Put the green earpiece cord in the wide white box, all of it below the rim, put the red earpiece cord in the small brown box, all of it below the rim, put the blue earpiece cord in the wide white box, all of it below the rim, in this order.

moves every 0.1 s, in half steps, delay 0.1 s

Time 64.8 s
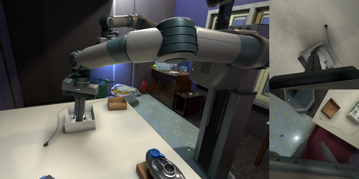C519 R456546501500600500432500427060e509469567 L446588389489599501401489503001e529500353

hold
hold
hold
L504494498
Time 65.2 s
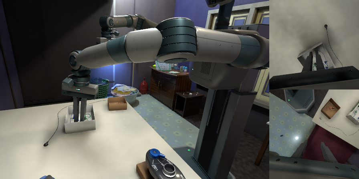C519 R456546501500600500432500427060e509469567 L446588389489599501401489503013e528500353

L504486498
L502468498
L502446500
L495430514500492500497
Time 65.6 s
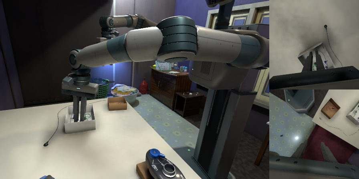C519 R456546501500600500432500427060e509469567 L446587389489599501401489503013e529499353

L480424539502480498500
L464440570504468496496
L449464593504456494500
L447488595502454492495
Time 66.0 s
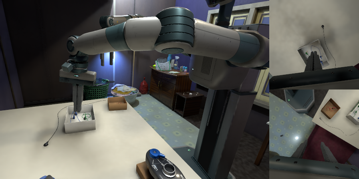C519 R456545501500600500432500427060e509468567 L442575394490599501401490493002e526494359

L456498582502460494500
L473498555502472498500
L487498527
hold
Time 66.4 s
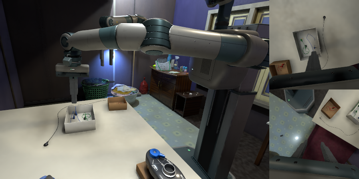C519 R455546501500600500432500427060e509469567 L434574409495600500405495469000e519498382

L502498500
hold
hold
L504522498
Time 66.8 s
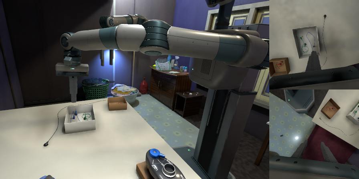C519 R456545501500600500432500427060e509468567 L433574410494600501406494467000e519498384

L506546498
L508558498
L506554498
L504546498
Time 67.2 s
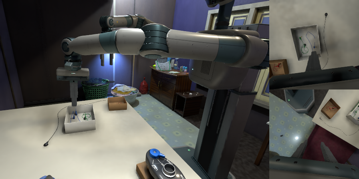C519 R456546501500600500431500427060e509468567 L433580410494600500406494467000e519502384

L506542498
L509528490
L513516481
L511506481
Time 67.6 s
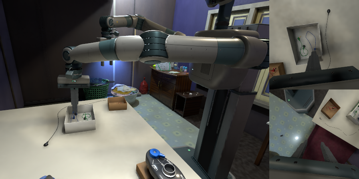C519 R456546501500600500432500427060e509468567 L433588409494600500406494467000e518506383

L509500488
hold
hold
L504498500
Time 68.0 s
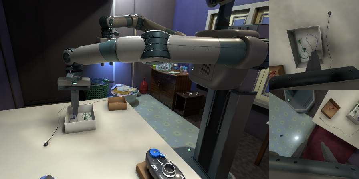C519 R456546501500600500432500427060e509468567 L435588407494600500406494467000e519506380

hold
L504494500
L504474500
L504446498500500500510
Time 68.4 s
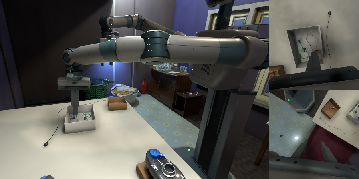C519 R456546501500600500431500427060e509468567 L435588407494600500406494467000e519506380

L509412490500500500508
L519390477500500498514
L539396448e519426443
L560416419500500496534e531434410
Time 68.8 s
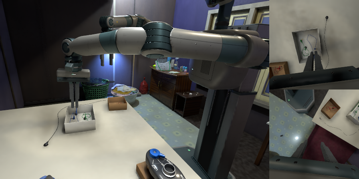C519 R456546501500600500432500427060e509468567 L435579406494600500406494467006e520498377

L575436398500500494500e544446390
L580446390500500492517e551456391
L579448392
L575450398500500492509
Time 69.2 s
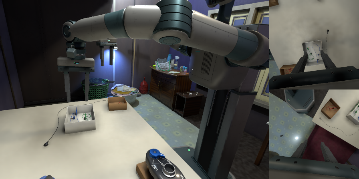C519 R456545501500600500432500427060e509469567 L446563391496600500406496467061e528486359

R502498500 L564458415
L549468433
L530480458
hold
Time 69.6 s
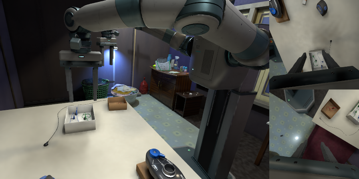C519 R456545501500600500431500427060e509469567 L456557377499600500405499467070e537481344

L508496494500500498500
hold
L502498500
hold
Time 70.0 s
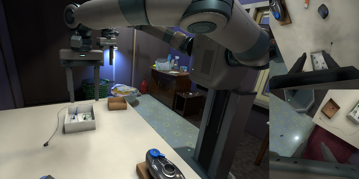C519 R456546501500600500432500427060e509469567 L459555373500600500405500467070e539480342

hold
hold
L489512517500500500460
L472526537500500502460
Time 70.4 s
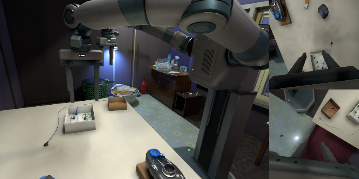C519 R456546501500600500432500427060e509469567 L459555373500600500405500467070e539480342

L449542563500500504460
L434554579500500506465
L427562590500500506500
L425564594500500506500
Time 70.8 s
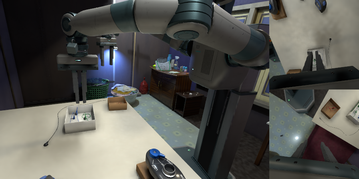C519 R456545501500600500431500427060e509469567 L451561382499600500406499467000e532485352

L427564590502500506500
L434562581500500508500
L453564558500500506500
L474564535
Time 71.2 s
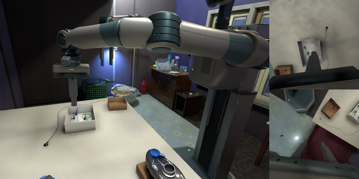C519 R456546501500600500432500427060e509469567 L438573397497600501406497467000e522496371

L489558513
L498550504
L502540500
L504536498
